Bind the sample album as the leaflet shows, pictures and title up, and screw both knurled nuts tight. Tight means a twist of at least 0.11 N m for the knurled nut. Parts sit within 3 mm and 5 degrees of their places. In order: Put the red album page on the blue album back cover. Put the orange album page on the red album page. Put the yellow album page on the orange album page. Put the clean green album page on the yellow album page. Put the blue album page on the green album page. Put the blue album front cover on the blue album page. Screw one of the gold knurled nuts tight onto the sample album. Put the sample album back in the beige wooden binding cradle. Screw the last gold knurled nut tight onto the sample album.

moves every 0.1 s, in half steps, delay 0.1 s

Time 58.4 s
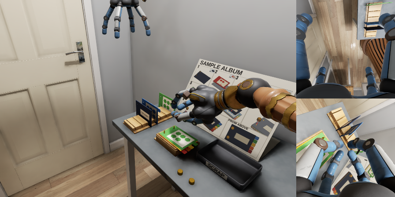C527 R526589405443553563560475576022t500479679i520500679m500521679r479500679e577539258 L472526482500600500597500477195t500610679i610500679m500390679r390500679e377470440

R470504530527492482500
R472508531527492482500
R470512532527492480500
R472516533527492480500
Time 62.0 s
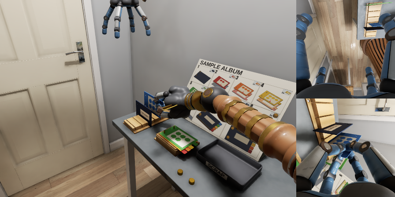C527 R513589422446543572544441568002t500490678i511500677m500511678r489501677e569545269 L472526482500600500597500477195t500610679i610500679m500390679r390500679e377471440

R547438447475502527500
R547440447475502527500
R547448449475502527500e533472475
R542460450475502527500e526474477
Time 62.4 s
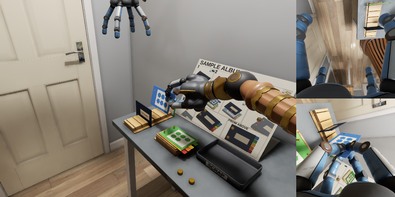C527 R523577411440545566556464575001t500490678i511500677m500511678r489501677e577539260 L472526482500600500597500477195t500610679i610500679m500390679r390500679e377471440

R539478454475504529500e515486481
R533494456475504529500
R530506458475502527500
R530514458475502527500
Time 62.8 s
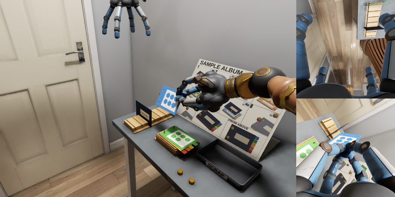C527 R531575401433544560563491577001t500490678i510500677m500511678r489501677e579537255 L472526482500600500597500477195t500610679i610500679m500390679r390500679e377471440

R528518459475504527500
R528520459475504527500e501500494
R528520459475504527500i472501480r529497479
R528520459475504527500
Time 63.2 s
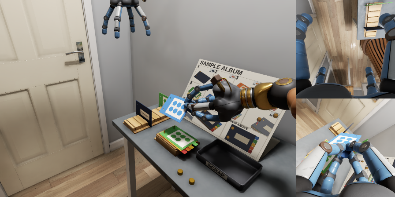C527 R537579393426540554565520574001t500490678i510500677m500511678r489501677e579538251 L472526482500600500597500477195t500610679i610500679m500390679r390500679e377471440

R526522461475502527500
R527524463475502527500
R524528467473504527500
R521534470474504525500e497502512
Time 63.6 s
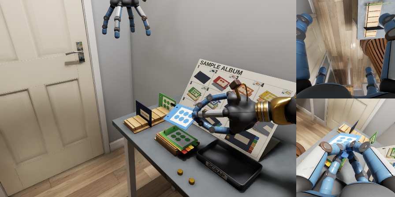C527 R543585385420534549560547565001t500490678i510500677m499511678r489501677e577540250 L472526482500600500597500477195t500610679i610500679m500390679r390500679e377471440

R516544477476504525500e495504523
R512552482476504525500e488508534
R509558488475504527500m502470477e482512543
R506558491478504524500e481512547
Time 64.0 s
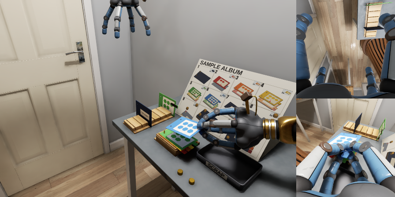C527 R546596381415526546550570552001t500490678i510500677m499511678r489501677e575542255 L472526482500600500597500477195t500610679i610500679m500390679r390500679e377470440

R504536493487502513500
hold
R499498498498500500500
hold
